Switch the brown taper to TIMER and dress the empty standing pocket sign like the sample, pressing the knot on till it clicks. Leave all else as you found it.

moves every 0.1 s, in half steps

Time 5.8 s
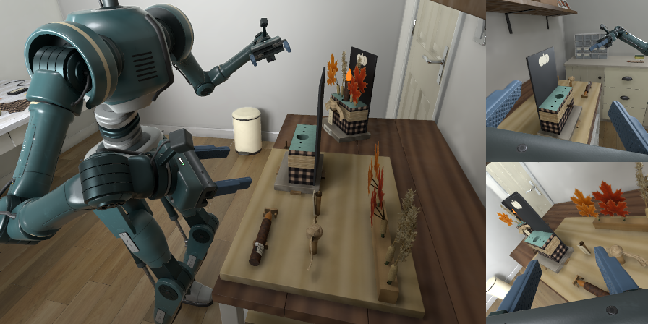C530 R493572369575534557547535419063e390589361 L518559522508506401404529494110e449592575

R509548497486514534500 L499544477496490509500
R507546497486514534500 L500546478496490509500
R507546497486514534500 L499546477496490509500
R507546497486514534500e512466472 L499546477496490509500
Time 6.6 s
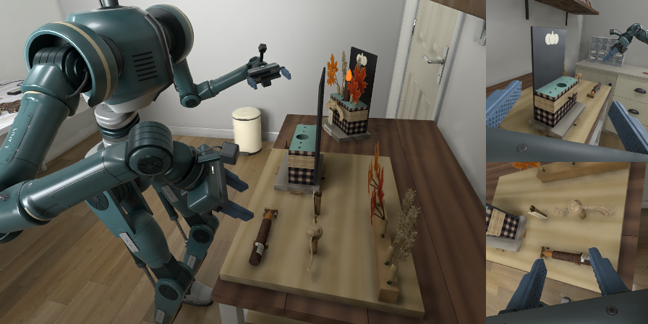C530 R496591368556576532511532406054e394575349 L518578512522502403403514478110e436601566

R500540500488516535500 L499548477495490511500
R499538502487514533500 L499544477496492509500
R499540502487514533500 L500544478496492509500
R498540503489516534500 L499540480497492508500
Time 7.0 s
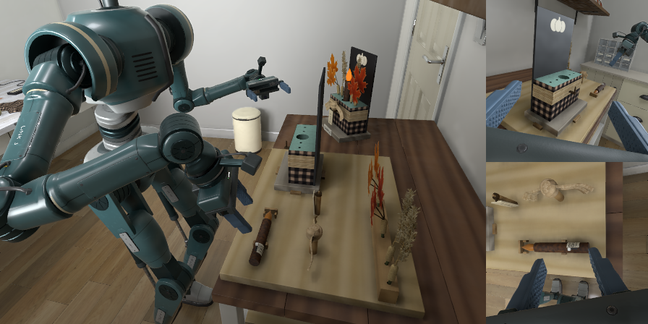C530 R496600368538590519493523403054e404572347 L518588508529500404404507471110e430604561

R498538503489516534500 L499536484497492508500
R496534502490514532500 L499530487497494508500
R495530504490514529500 L501524488498494506500
R495524504491510523500 L500516490
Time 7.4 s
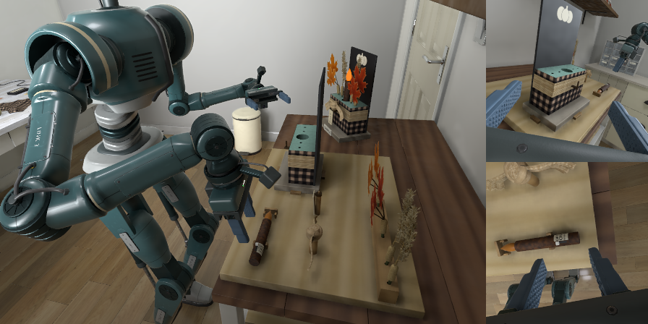C530 R495607369518598508477512403054e415575349 L518594505534500406406501466110e426605557

R498516503494506515500 L499512494499498502500
R499508502497504508500
R500502500
hold
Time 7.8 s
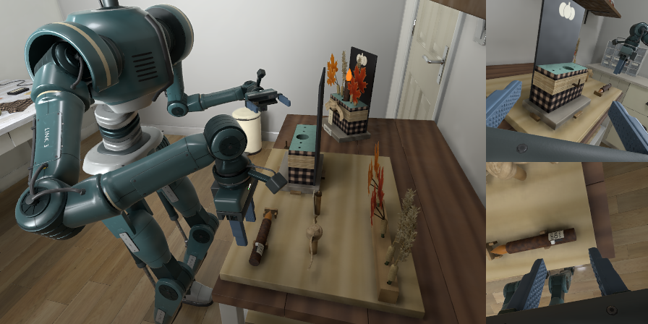C530 R495609369510599505473508404054e418575350 L517596504534500406406500466110e425605556

hold
R506518502
R509536504
R513552506
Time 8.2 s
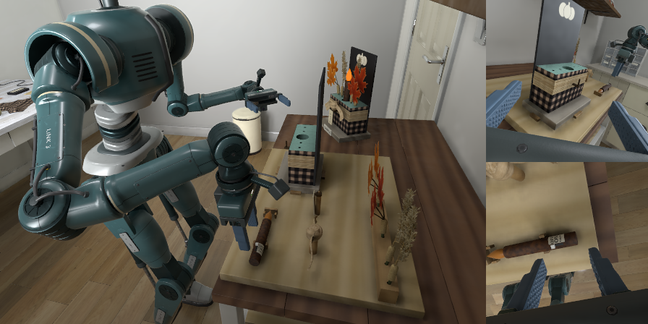C530 R496614369511599505473508404054e418577351 L517596504534500406406500466110e425605556

R515554506500498500500
R509550504
R506540502
R503530502e499514512
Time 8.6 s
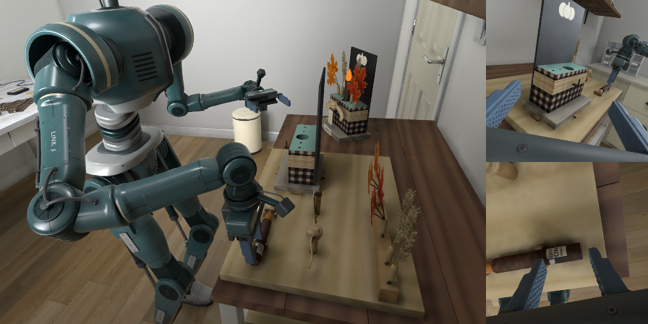C530 R498623370510599505474508404054e419580353 L517596504534500406406500466110e425605556

R502520501
R502510501
hold
R500502500
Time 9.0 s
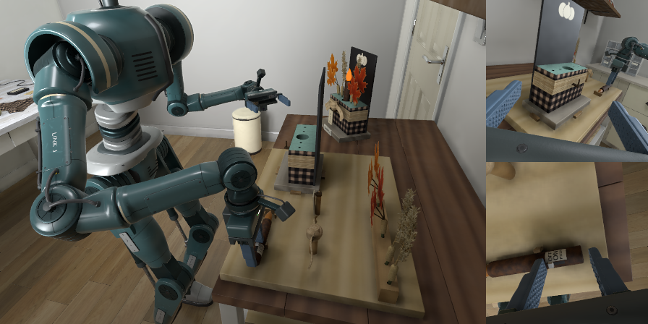C530 R498625370511599505474508404054e419581354 L517596504534500406406500466110e425605556

hold
hold
R500500500
R500498500500500500493
R500498500502500501500
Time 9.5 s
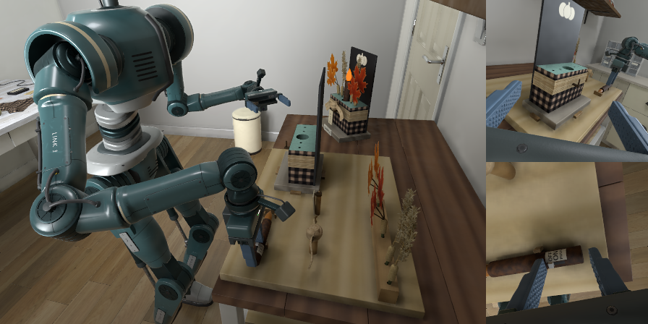C530 R498625370511599506475508404050e419581354 L517596504534500406406500466110e425605556

R500498500503500499487
R500498500504500498500
R499500497504500498490
R499498494506500499490
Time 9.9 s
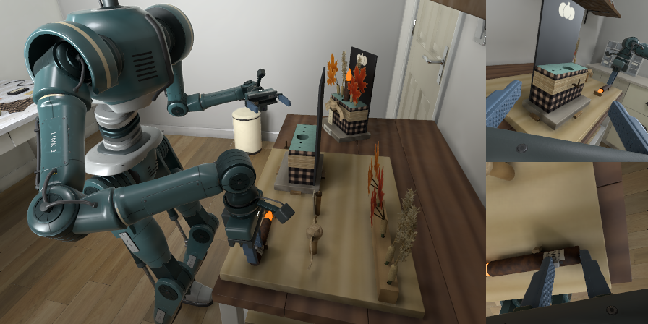C530 R498625370511599508474511404032e418581354 L517596504534500406406500466110e425605556

R498500496506500499495
R499500494504500498500
R498500496504500498500
R499500494503500499500
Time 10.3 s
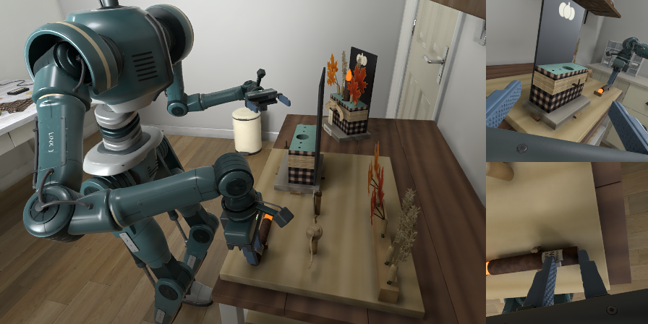C530 R498625369512599511475514404028e417581354 L517596504534500406406500466110e425605556

R499500497
hold
R499498502500500500496
R500498500
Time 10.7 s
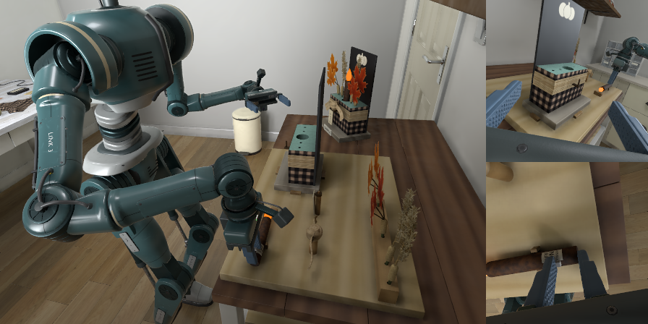C530 R498625369512599511475514404028e417580353 L517596504534500406406500466110e425605556

hold
hold
R500502500500500500508
hold
hold
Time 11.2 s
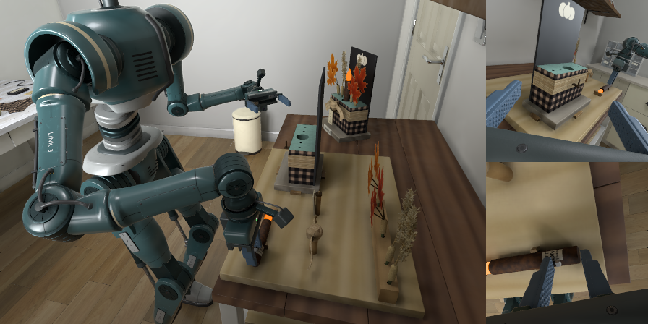C530 R498625369512599511475514404035e417581353 L517596504534500406406500466110e425605556

hold
R500496500
R498482499
R498466499500500500511
R506454516497498498500
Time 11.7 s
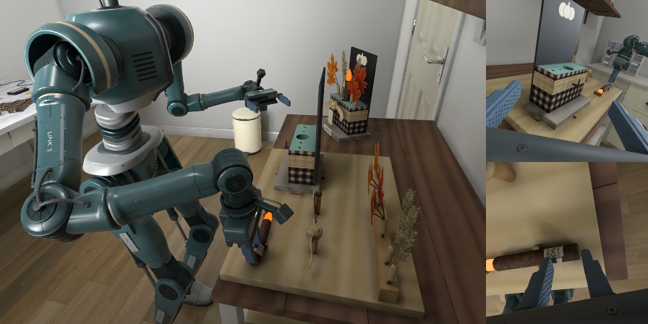C530 R498622368512599511475514404038e417579353 L517596504534500406406500466110e425605556

R517450538492498494500
R535460563488498489500
R550472576486498485500
R560482582485500483500
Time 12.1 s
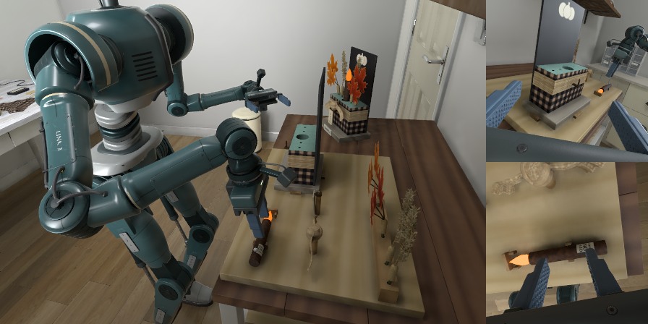C530 R504613380519598504477508403046e425580355 L517596504534500406406500466110e425605556

R566484581487502479500e562524547
R571486577489502478500
R573488574489504478500
R572490571489506478500e562496537
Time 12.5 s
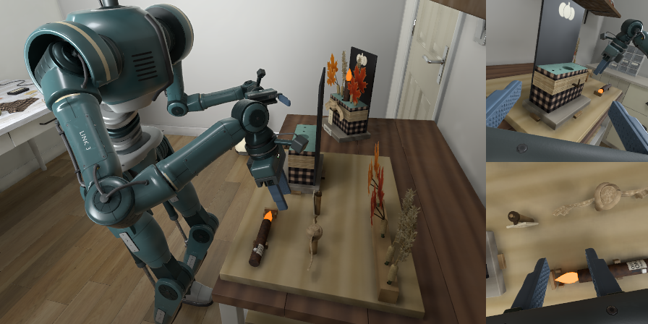C530 R519610396534594494476503403046e438584366 L517596504534500406406500466110e425605556

R565490564489506480500e556488531
R550492547491504484500e544484521
R532496531495502489500e528484509
R516498516e514488500
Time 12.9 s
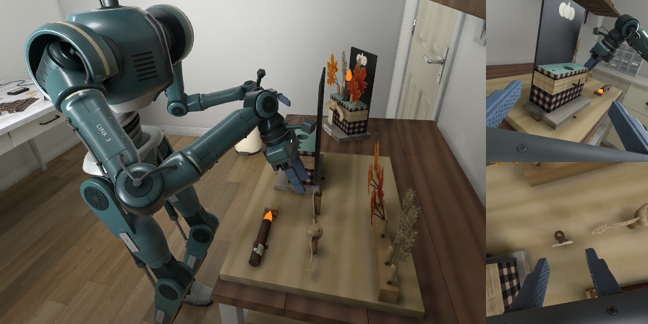C530 R529608407544589487473500404046e448581370 L517596504534500406406500466110e425605556

hold
hold
hold
hold
hold
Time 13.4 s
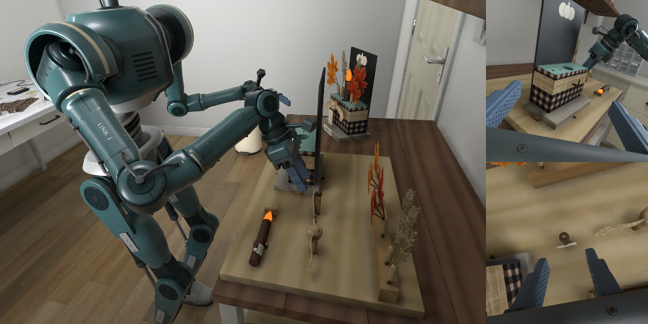C530 R530608408545588487473500404046e448581370 L517596504534500406406500466110e425605556

R507514497
R515528496500498500494
R519540496
R521542495501498498500
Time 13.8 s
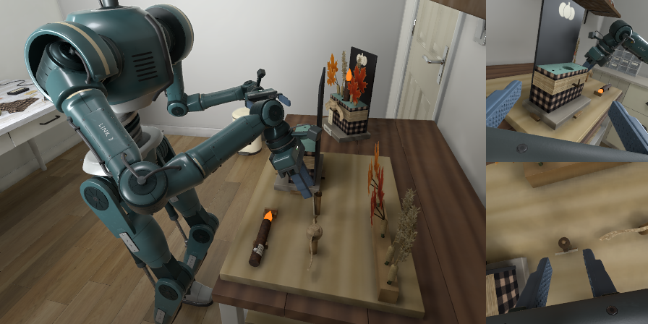C530 R533614407545589488474500403040e448582371 L517596504534500406406500466110e425605556

R518536495
R513528495
R508516498
hold
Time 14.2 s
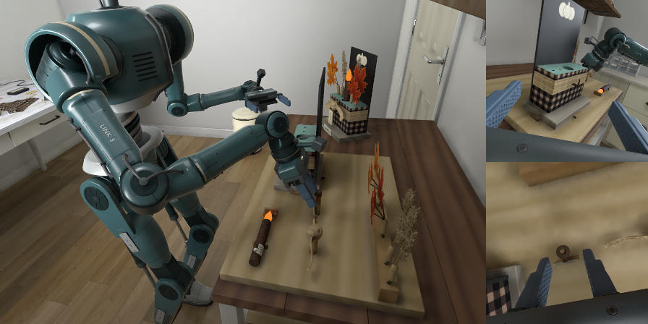C530 R536619406545588488474500403040e448583372 L517596504534500406406500466110e425605556

hold
R500500500500500500485
hold
hold
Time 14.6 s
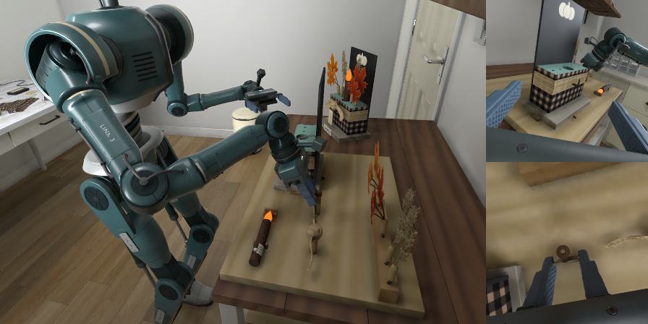C530 R536619406545588488474500403029e448583372 L517596504534500406406500466110e425605556

hold
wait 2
R500484500
R496468502
R475462512501496503500
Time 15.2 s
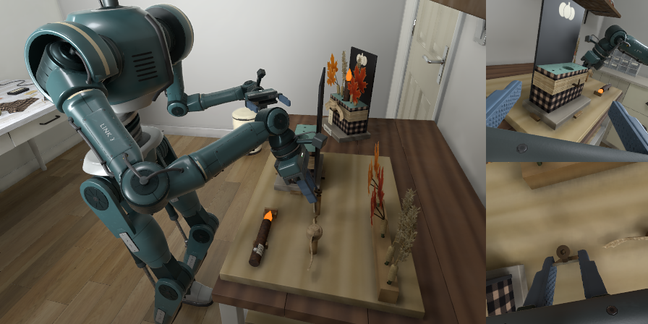C530 R536616406545588488474500403028e449582372 L517596504534500406406500466110e425605556

R449470525502492508500
R428482538502490511500
R417492547504490512500
R414496558504490512500e487504494
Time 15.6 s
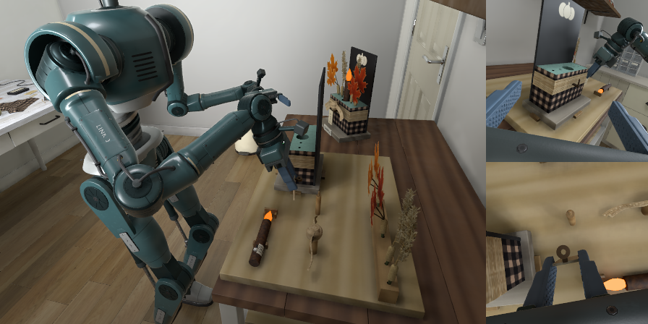C530 R522612414540591493481501402028e446583370 L517596504534500406406500466110e425605556

R419496566504492512500e503492495
R434490576502494511500e525480503
R447486585503496509500e547468513
R470482593501500506500e567458529
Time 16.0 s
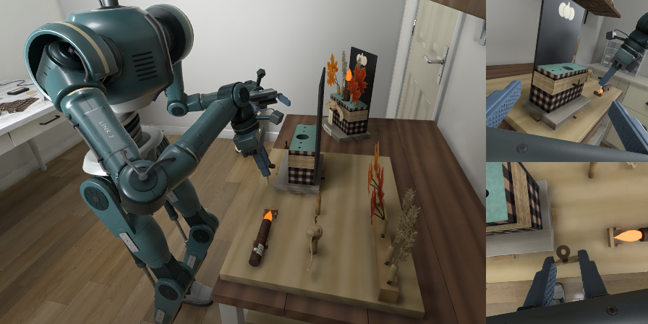C530 R507610429534594496485501401028e450579370 L517596504534500406406500466110e425605556

R490480595501506503500e579450544
R515476595498510499500e584444562 L500500500
R534476589498512496500e577446572
R545478579497512493500e566450574
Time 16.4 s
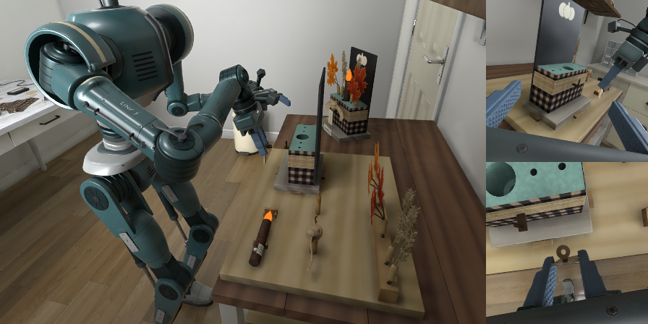C530 R509605448534594493479500402028e466568382 L517596504534500406406500466110e425605556

R550482566498512492500
R538498540499508494500
R524512519499504497500
R511514505
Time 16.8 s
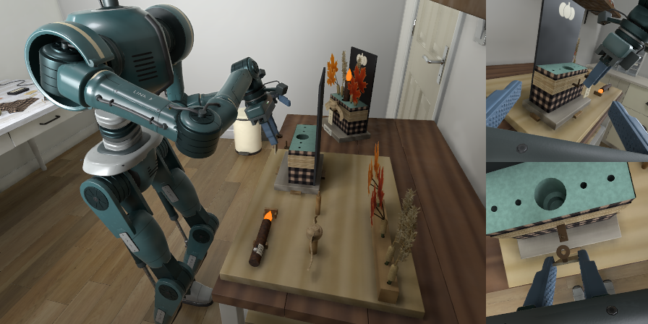C530 R517605458537592489473500404028e473564393 L517596504534500406406500466110e425605556

hold
hold
hold
hold
R508500496
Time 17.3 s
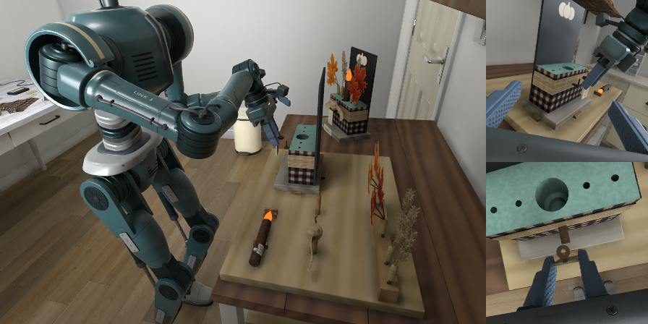C530 R518605458538592489473500404028e473565393 L517596504534500406406500466110e425605556

R515502493
R517504492
R515508493
R508510496
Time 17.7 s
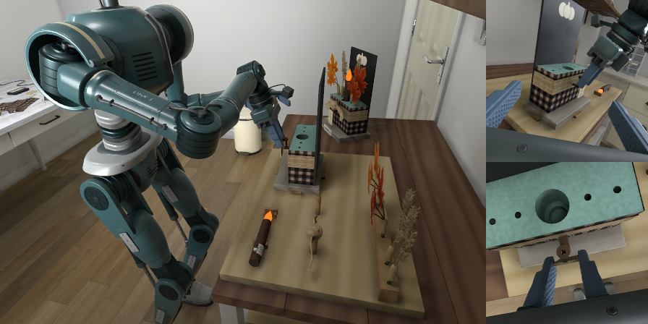C530 R521606456537592489473500404028e473564393 L517596504534500406406500466110e425605556

R503512499
R500514500
R500518500
R500520500
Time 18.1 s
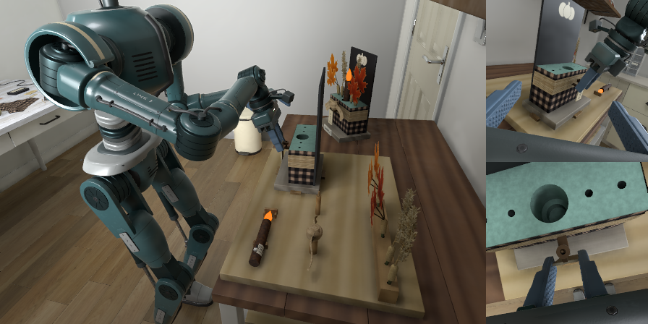C530 R521610456537592489473500404028e472566393 L517596504534500406406500466110e425605556

R500520500
R500512500
hold
hold
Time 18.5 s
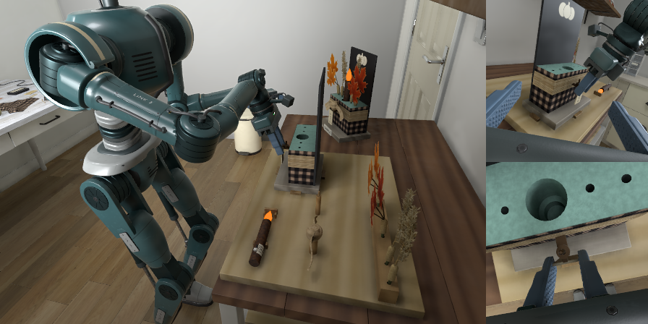C530 R521612456538592489473500404028e472567393 L517596504534500406406500466110e425605556

R500500500500500500514
hold
hold
hold
R499498502
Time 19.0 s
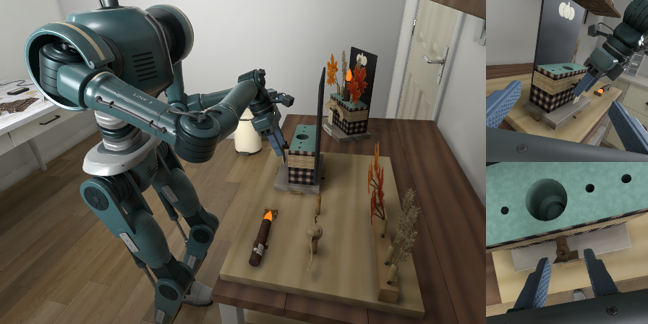C530 R521612456538592489473500404042e472567393 L517596504534500406406500466110e425605556

R493484503
R484468501500498500482
R474456489502492501500
R464456471502486501500
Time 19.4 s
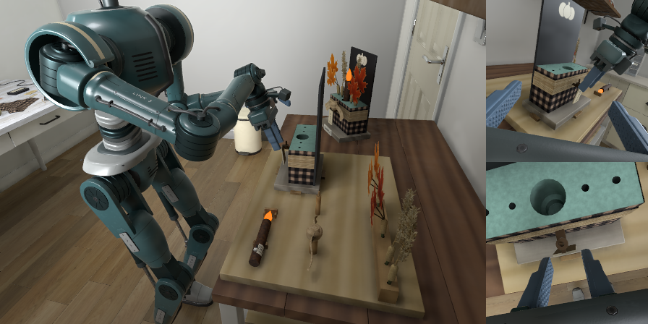C530 R518606456538592491475500403033e472565391 L517596504534500406406500466110e425605556

R460476448502476504500
R463502431502468504500
R468514422502464504500
R471516422502464504500
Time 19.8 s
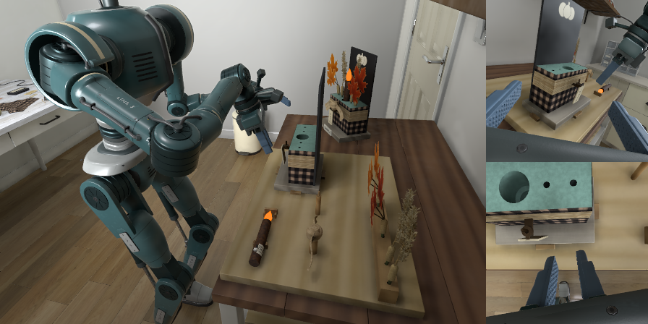C530 R510605443536593500496501400024e464563373 L517596504534500406406500466110e425605556

R478512422503464502500
R484510421503464502500
R488508422503462502500
R493508422502462501500
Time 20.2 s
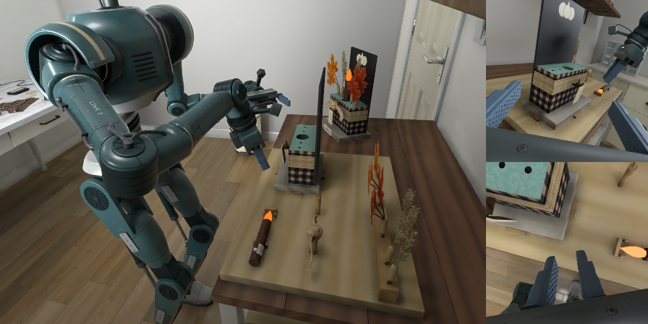C530 R506607426533594511523504403024e448561356 L517596504534500406406500466110e425605556

R497506423500464500500
R500504422500464500500
R504502423500464500500
R510502422500462500500
